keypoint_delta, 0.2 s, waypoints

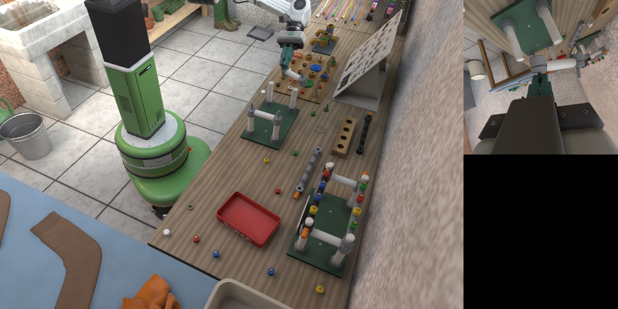R 206 638 1060, -29 60 -75, 84 -22 -50, 6. Base. Camera 837, 1 74 68, 100 -1 0

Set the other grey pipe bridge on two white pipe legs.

R488505512522487480515492491 B500500500
